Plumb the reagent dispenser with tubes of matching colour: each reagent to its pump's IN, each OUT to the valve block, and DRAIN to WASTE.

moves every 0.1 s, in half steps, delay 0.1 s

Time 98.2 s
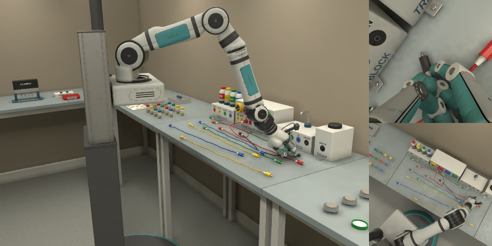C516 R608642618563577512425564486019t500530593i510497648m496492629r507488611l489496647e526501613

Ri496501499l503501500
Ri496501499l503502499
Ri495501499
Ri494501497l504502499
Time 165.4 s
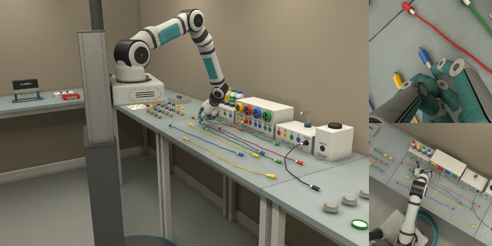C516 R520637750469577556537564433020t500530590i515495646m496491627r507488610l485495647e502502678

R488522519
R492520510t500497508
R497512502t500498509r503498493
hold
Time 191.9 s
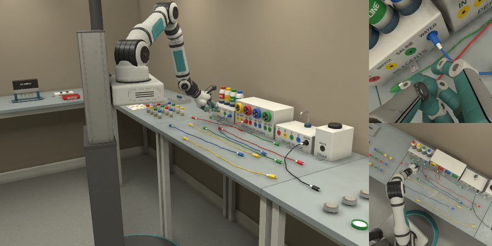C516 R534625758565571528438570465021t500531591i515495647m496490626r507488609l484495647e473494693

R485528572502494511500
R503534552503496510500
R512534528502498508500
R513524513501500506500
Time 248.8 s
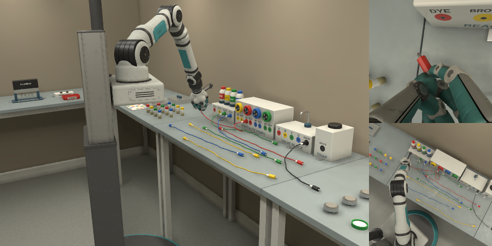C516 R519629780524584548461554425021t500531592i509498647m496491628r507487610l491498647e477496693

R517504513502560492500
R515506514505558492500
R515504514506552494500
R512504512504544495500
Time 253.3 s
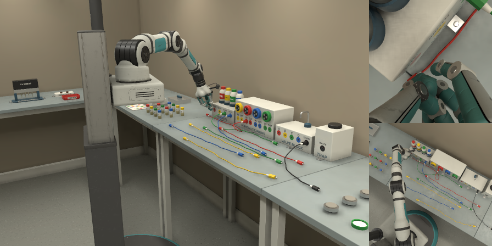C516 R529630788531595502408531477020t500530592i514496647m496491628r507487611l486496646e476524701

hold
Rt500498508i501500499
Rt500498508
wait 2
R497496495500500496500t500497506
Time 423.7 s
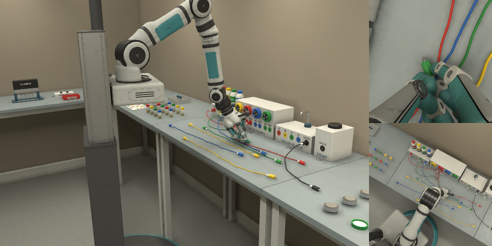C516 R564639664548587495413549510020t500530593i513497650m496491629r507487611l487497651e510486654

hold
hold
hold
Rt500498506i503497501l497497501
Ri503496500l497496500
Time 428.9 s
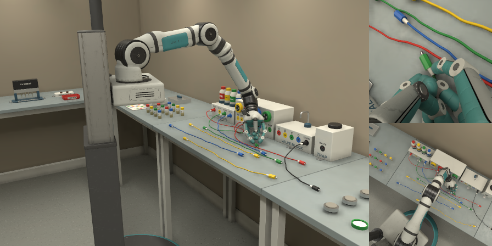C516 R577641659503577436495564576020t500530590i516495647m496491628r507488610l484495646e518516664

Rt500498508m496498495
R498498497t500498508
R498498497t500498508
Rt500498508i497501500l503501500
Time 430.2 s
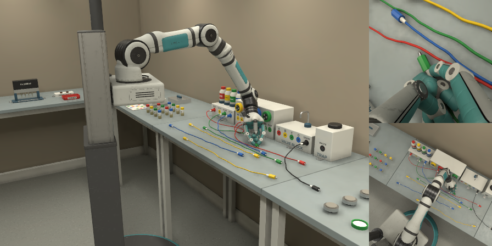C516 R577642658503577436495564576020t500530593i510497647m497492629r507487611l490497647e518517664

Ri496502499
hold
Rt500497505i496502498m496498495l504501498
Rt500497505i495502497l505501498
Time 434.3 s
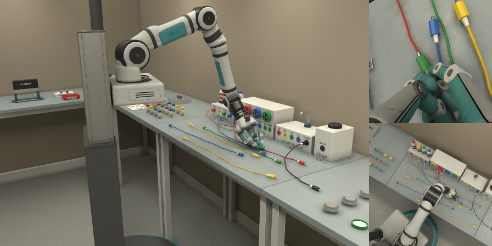C516 R577641645542577452450564558019t500530593i508497647m497492630r507487612l489496648e516499657

R498500497
Rt500499501i500501500m497499497r502499497
hold
hold
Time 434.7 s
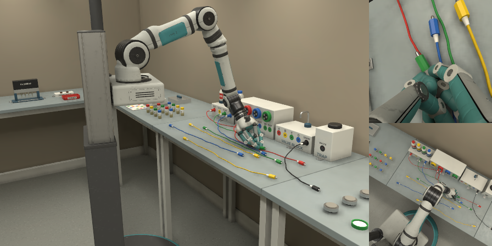C516 R577642645542577452449564558018t500531592i509497647m497493630r507488612l489496648e516499657

Rt500499502m497499497r502499497
Rt500499503
Rt500499504
Ri501500500l499500500
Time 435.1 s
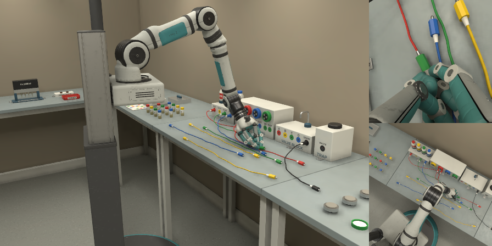C516 R577642645542577452449564558018t500530592i509497647m497493630r507488612l489496648e516499657

Rt500499505
hold
Rt500499501i501499500l499499500
Rt500499501i501499500r502499497
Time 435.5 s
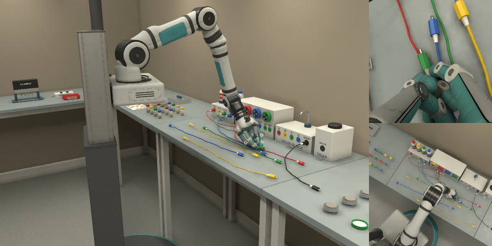C516 R577642645542577452449564558018t500531592i510497647m497494630r507488612l488496648e516499657

hold
Rt500499502i501500500l498500500
Rt500499503i502500500
Rt500499504
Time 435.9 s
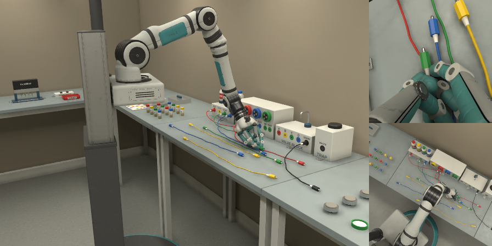C516 R577642645542577452449564558018t500530591i511496647m497493630r507488612l487495648e516499657

Rt500499505
Rt500499505l499500500
Rt500499505i501499500
Rt500499501i501499500l499500500
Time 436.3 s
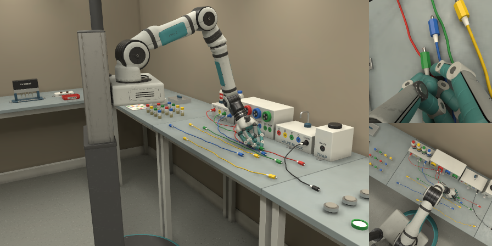C516 R577642645542577452449564558018t500530592i512496647m497494630r507488612l486495648e516499657

Rl499499500
Ri501500500m498498497l499499500
Rl499499500
Rt500499503l499500500
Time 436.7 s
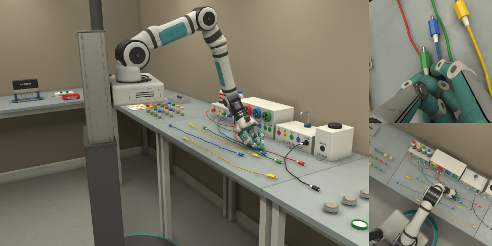C516 R577642645542577452449564558018t500530591i513496647m497493630r507488612l485495648e516499657

Rt500499504l498500500
Rt500499505
Rt500499506l499500500
hold
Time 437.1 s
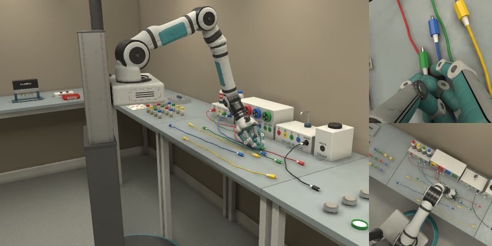C516 R577642645542577452449564558018t500530592i513496647m497493630r507488612l483495648e516499657

Rt500499501l501500499
Rt500497506m495496494r503498494
R499498498500504500500t500497506
R501498497500510500500r503498494
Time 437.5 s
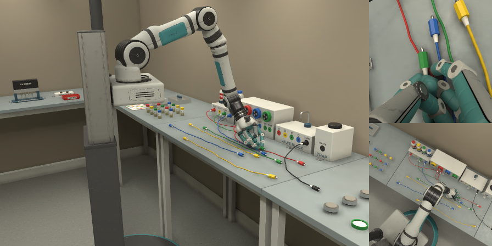C516 R577642645542577451450564558018t500530592i513496647m497493630r507488612l484495647e516499657

R502498499500518500500m495496494r503498494
R504498500500524500500t500498507r503498494
R507498500500528500500r503498494
R506498499500530500500t500499508m495496494r503498494
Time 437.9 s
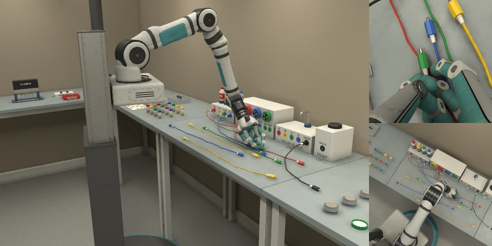C516 R578642645533577445460564565019t500530593i513496647m496492629r507488611l484495647e517502658

R503498498500528500500t500498507r504498494
R503498498500524500500
R502498499500518500500t500497505r504498493
R502498499500512500500t500497505
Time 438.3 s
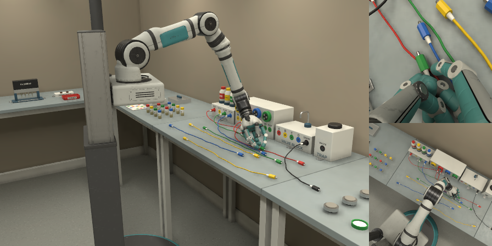C516 R578642645523577440472564571019t500530593i513496647m496493630r507488612l484495647e518506658

hold
R499498498502502499500
hold
Rt500498507
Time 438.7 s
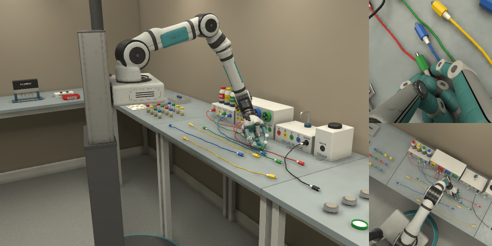C516 R578642645521577440475564572019t500529592i513496647m496492630r507488612l484495647e518506658

Ri496501500l504501500
Rt500499508
Rt500498507
Rt500498506i496501499l503501500
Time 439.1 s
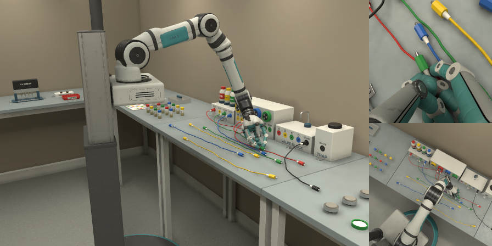C516 R578642645521577440475564572019t500530593i510497647m496492630r507488612l488496647e518506658

Rt500497505l503501500
Rt500497505l503501500
Rl503501499
Ri497501500l503502500
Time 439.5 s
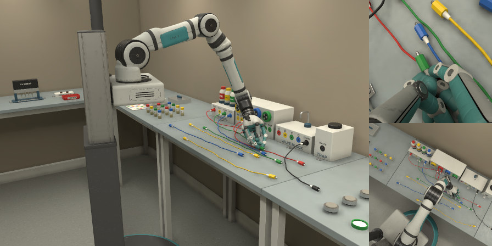C516 R578642645521577440475564572019t500529592i509497647m496492630r507488612l489496648e518506658

Ri496502499
Rt500498507i495502498l504502499
Rt500499507i495501497l507502497
Rt500499507i497500498l508501496
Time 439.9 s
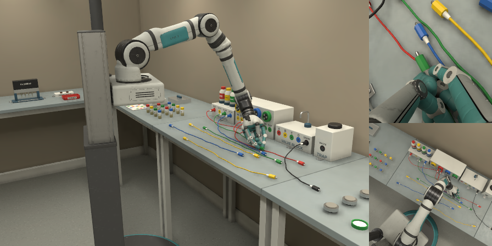C516 R578641645521577440475564572019t500530594i508498647m496492630r507487612l490498649e518506658

Ri498498499l508500496
hold
hold
R501496497
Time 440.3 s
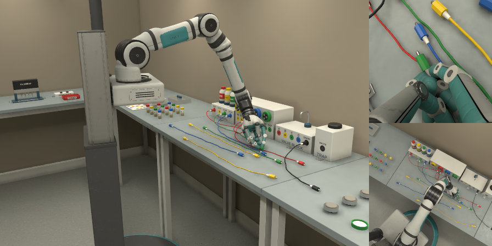C516 R578642645521577440474564572019t500530593i509497648m496492630r507488612l491497648e518506658

R501494497
R499492498
R498492497
R498490497
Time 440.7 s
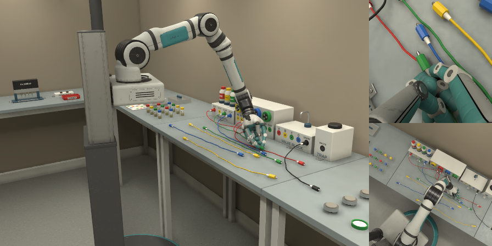C516 R578640645521577440475564572019t500530594i509497648m496492630r507488612l491497648e518505658

R499486498
R499482498
R499486498
R499492498
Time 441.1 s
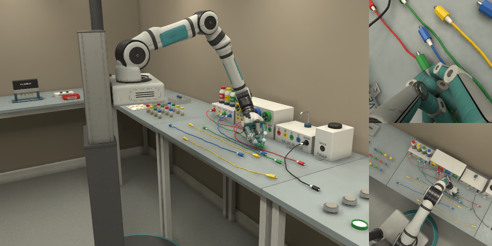C516 R578638645521577440474564572019t500530593i509497648m496492630r507488612l491497648e517503658

hold
hold
R497492499498496501500
R495486503497490502500
R491484512495482503500
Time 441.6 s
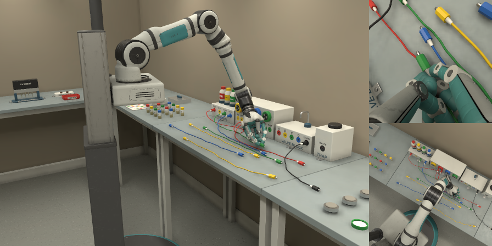C516 R578636645523576439472565571019t500530594i509497648m496492630r507488612l491497648e516501658

R487488517493474504500
R486492523491468505500
R484496524491466505500
R484498524491464505500
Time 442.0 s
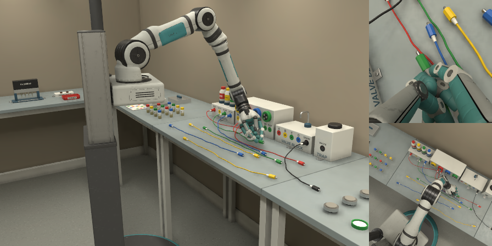C516 R576635649532574441457567561019t500530593i509497648m496492630r507488612l491497648e513499662

R484496524491464505500
R485496525490464503500
R485496525490464503500
R484496524491464505500
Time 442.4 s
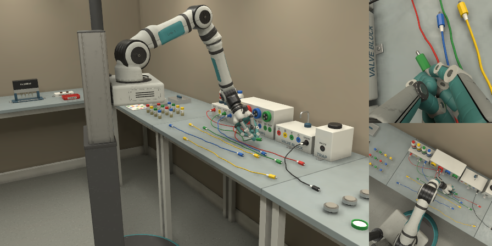C516 R573634656546571447439569540019t500530594i509497648m496492630r507488612l491497648e510497666

R486496523491464505500
R487496524490464503500
R487496524492466502500
R488496523493466504500
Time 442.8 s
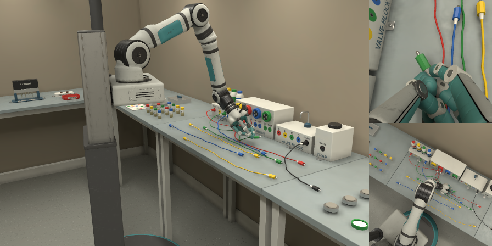C516 R571634662557569455430569518019t500530593i510497648m496492630r507488612l491497648e507495668

R491494524491464505500
R494494525491464505500
R495494524491466505500
R498494520493470504500
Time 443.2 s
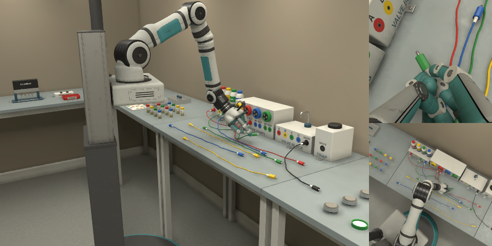C516 R570633667563569465425567497019t500531593i510497648m496492630r507488612l491497648e505492669

R499494517495474503500
R500496512497480502500
R500496507497486502500
R500496504497490502500
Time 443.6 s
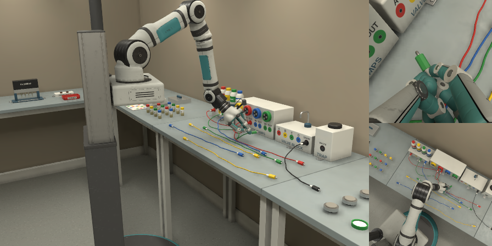C516 R570632671567570474426564480019t500530594i510497648m496492630r507488612l491497648e504491669

R501496506497488502500
R502496508498484504500
R506494510499480503500
R511494514500474504500
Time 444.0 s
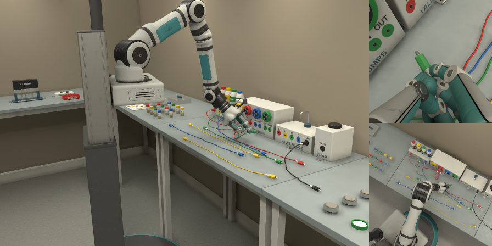C516 R571632673568571479427562472019t500530593i510497648m496492630r507488612l491497648e504490667

R515494517499468505500
R517496518498464508500
R518496515498466508500
R522498513499470505500
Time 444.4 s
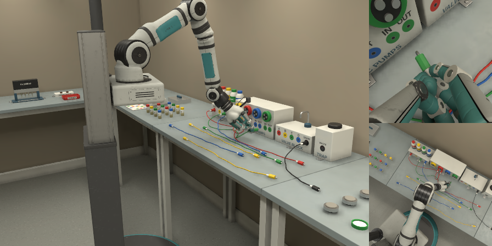C516 R574631678567574494433558455019t500530594i510497648m496492630r507488612l491497648e506488663

R523498512500476504500
R526500512499486503500
R525500511
R514500508
